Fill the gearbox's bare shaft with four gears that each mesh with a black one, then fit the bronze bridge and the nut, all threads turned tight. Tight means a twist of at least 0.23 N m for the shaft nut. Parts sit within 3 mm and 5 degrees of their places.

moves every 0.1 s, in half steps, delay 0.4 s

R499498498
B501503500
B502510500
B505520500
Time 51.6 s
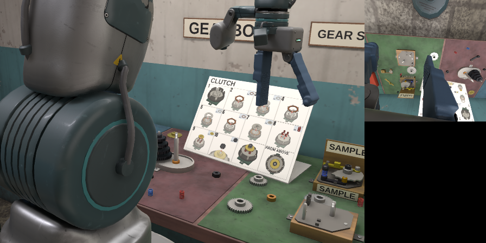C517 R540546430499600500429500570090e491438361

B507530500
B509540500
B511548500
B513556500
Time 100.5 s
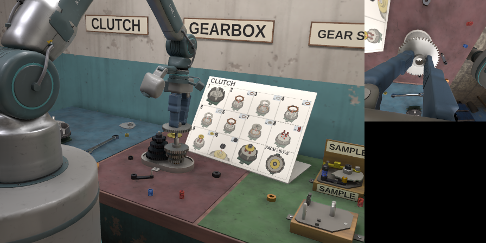C517 R493590525493599490444488418026e458460473

hold
hold
R498496499
hold
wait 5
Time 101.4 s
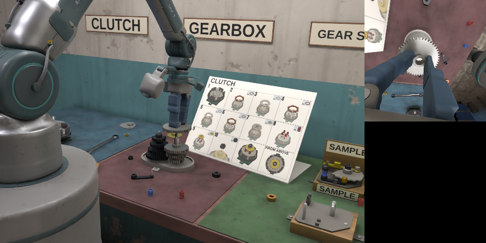C517 R493590526493599490444488418026e458460473

R501496498
R501498498
R499506498
R499514498
R499524498
R501530498
R501534498
R499532498
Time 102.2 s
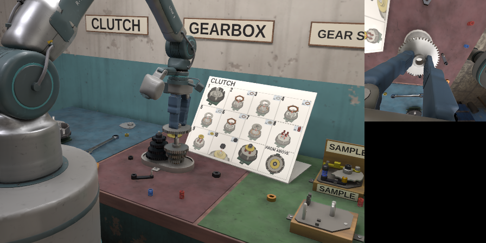C517 R493592526493599490444488418026e459461474

R499524498
R499518498
R501510498
hold
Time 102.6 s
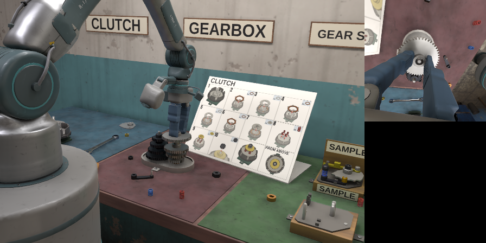C517 R493600526493599490444488418026e461465477

hold
R499496498
hold
hold
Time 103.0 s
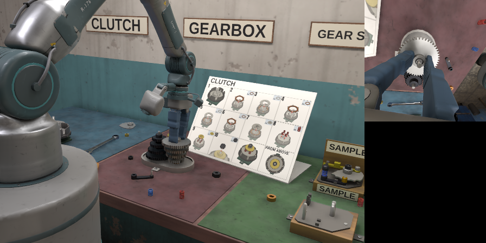C517 R493603526494599490444488418026e462467479

R499500498499500502510
hold
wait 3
R499500498
hold
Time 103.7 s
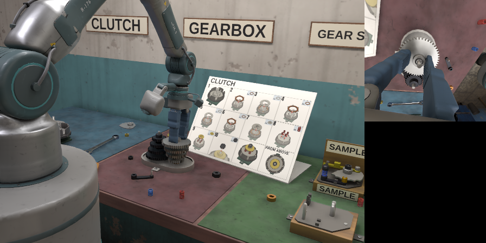C517 R493603526493599490444488418036e462467479

hold
hold
R499492498
R499482498
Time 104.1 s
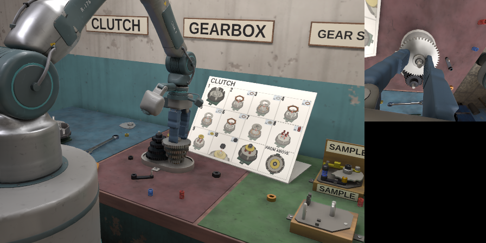C517 R493603526493599490444488418036e462467479

R499458498500502500500
R493440496
R473438492500510500500
R447454488500518500500
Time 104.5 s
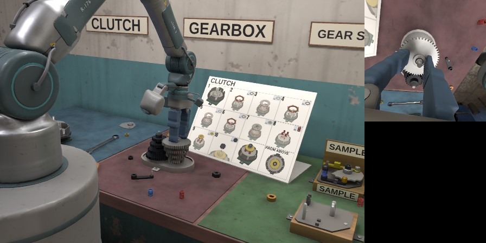C517 R493602526493599490444488418036e462467478

R412476486500532500500
R382490481500542500500
R363498478499548502500
R357502476501550502500
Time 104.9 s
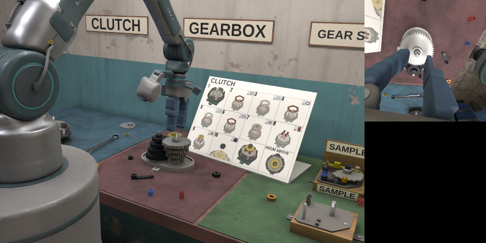C517 R488591525492599491439488422036e456459473

R357514476501552502500
R357528476501552502500
R358550478501552502500
R366568479501548502500
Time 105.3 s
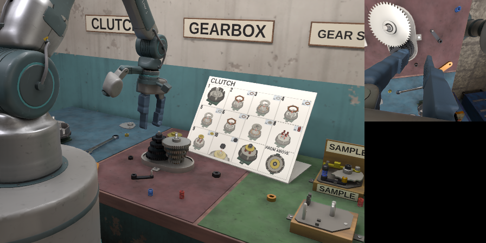C517 R462590521490599493417488446036e444452470

R395580481499538504500
R429582487501526504500
R462572493501514502500
R485558493
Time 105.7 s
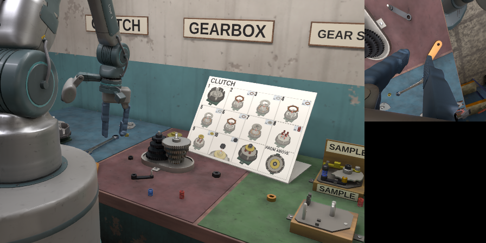C517 R433600516489599498403489479036e431451474

R497536497
R501518498
R500504500
hold
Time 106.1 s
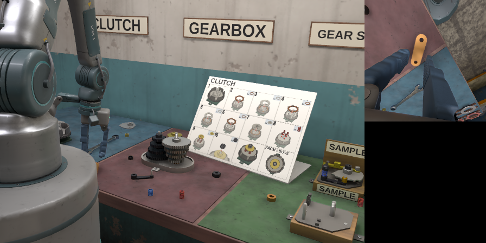C517 R423615515488599499401488491036e427460485

hold
hold
hold
hold
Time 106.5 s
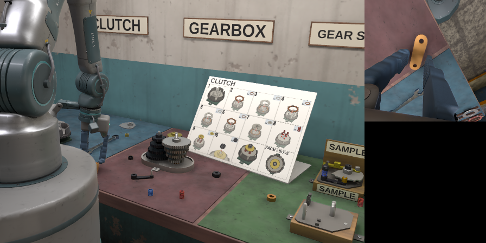C517 R423618515488599499401488491036e428462487

hold
R502500494
R504506493500502500500
R504514493
R501522496
R501526498
R501528498
R501518498
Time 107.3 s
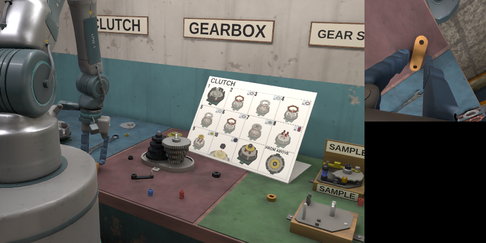C517 R424619514488599499401488492036e429464488

R499510498
hold
hold
hold
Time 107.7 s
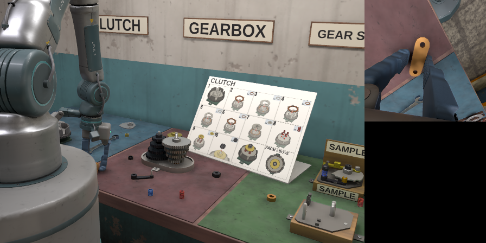C517 R424625514488599499401488492036e429468492

R499500498499500502464
hold
hold
R499500498
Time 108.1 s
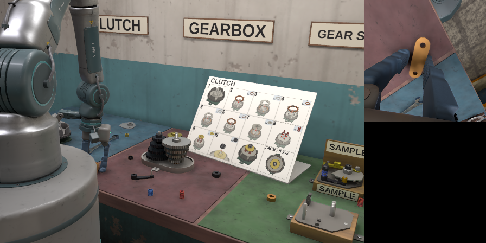C517 R424625514488599499401488492036e429468492

hold
hold
hold
hold
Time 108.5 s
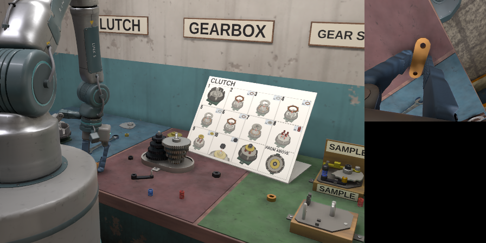C517 R424625514488599499401488492029e429468492

R499492498
R499482498
R501458498
R507434498502498501500
R522412502502490501500
R546404507500480500500
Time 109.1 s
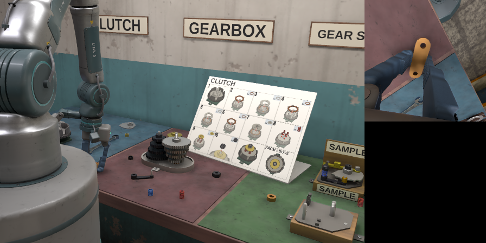C517 R423624514488599499401487492029e429467491

R582404518499466498500
R612410525499452498500
R633428531499444498500
R640448534499442498500
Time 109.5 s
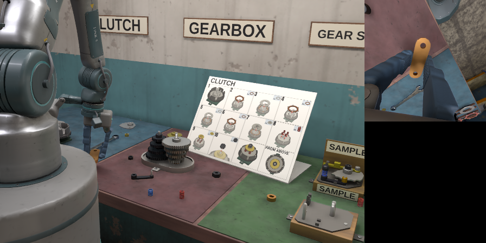C517 R428608515487599499402487485029e430456480

R642472534499440498500
R640488534501440498500
R631496531501444498500
R615498526501452498500
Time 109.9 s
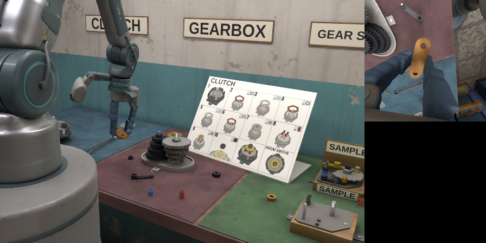C517 R453593522488599494414487450029e441452472

R580498518501466496500
R547498510501480496500
R518498503501490498500
hold
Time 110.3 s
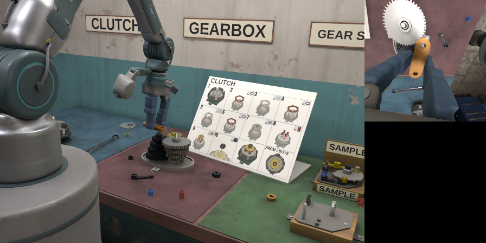C517 R479592529491599490439487422029e453460476

hold
hold
hold
hold
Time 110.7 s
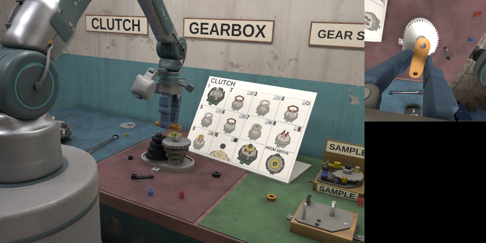C517 R485592530493599490447487416029e456462477

hold
R499498498
R499500496
R499504496
R499510496
R499514498
R499518498
R501518498
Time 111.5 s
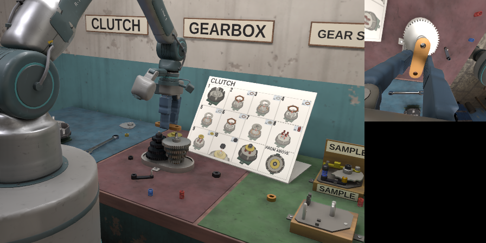C517 R485593530493599490447487416029e456462477

R501518498501498498500
R501514498
R499512498
R499506498
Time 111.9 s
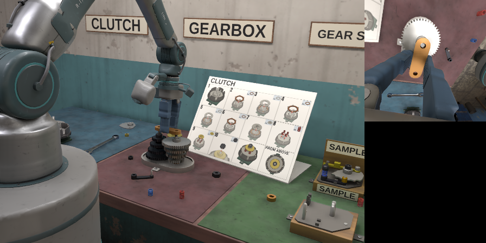C517 R485597530493599489447487416029e457464479

R499502498
hold
hold
R499502498500500500510
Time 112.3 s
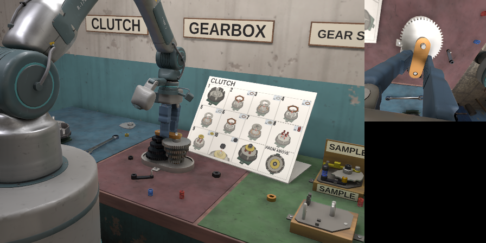C517 R485600530494599490448488416029e457466480

R499502498500500500508
hold
hold
hold
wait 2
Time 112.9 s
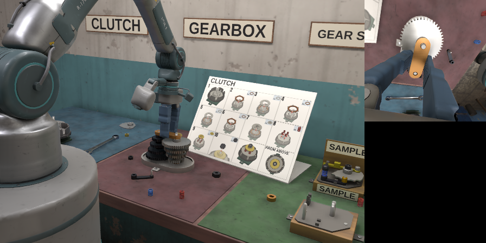C517 R485600530494599490448488416035e457466480

hold
R501488498
R501476498
R498456499502504501500
R494446507500508500500
R481452530499524502500
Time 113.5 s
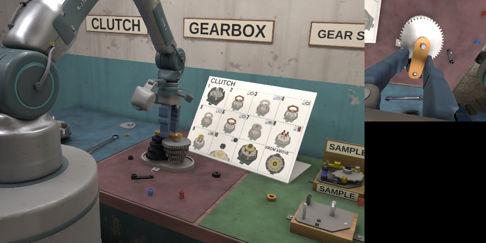C517 R485601530494599489448488416037e457466480

R464472558497544503500
R447488586496564505500
R435496606496578505500
R430498615498586506500
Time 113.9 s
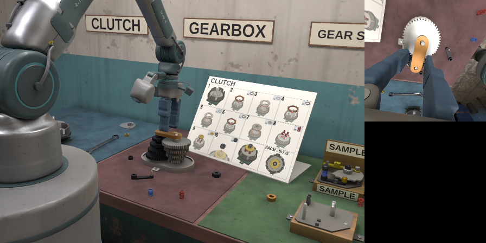C517 R484592531493599490444488418037e454462478

R428498616500588506500
R427498618502588507500
R430500617502588507500
R430512617505588506500
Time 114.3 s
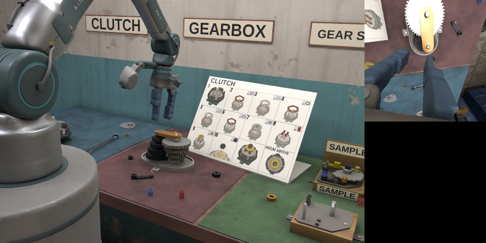C517 R473590550486599492413484453037e451469487

R430528617507588506500
R430550617507586506500
R434568610507582506500
R446582588507566504500
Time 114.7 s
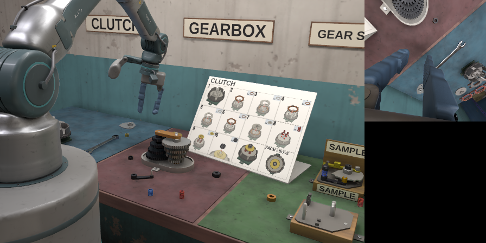C517 R459590574481598501403481513037e445479496

R463582562508548502500
R482572532506526500500
R495558511504510499500
R500538500
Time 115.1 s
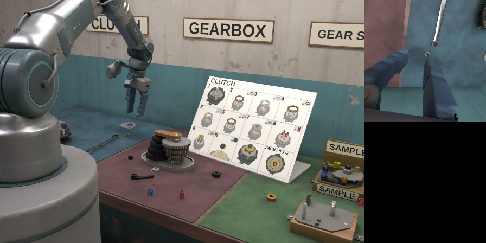C517 R444602597482597514427477565037e438495507

R501520496
hold
hold
hold
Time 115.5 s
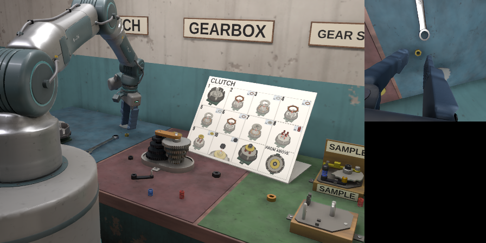C517 R441616604485597519439476576037e437505510

hold
hold
hold
hold
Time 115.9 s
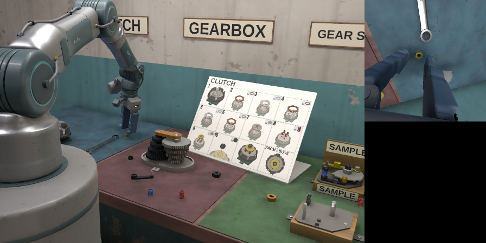C517 R441618604485597519439475575037e437505511

hold
R499500496500500500484
R497504495
R497514495
R499520496
R501526496
R501526496
R499518496
